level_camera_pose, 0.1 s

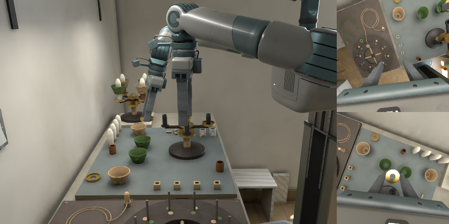R -98 376 1094, -26 96 -5, -17 0 99, 50. L 38 270 773, 0 100 0, 20 0 98, 70. Base. Camera 564, -1 31 95, 100 3 0
R475594523474596495483500599050 L510567443500600500520500598070 B500500500

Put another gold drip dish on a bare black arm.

R488586528475597496483500599040
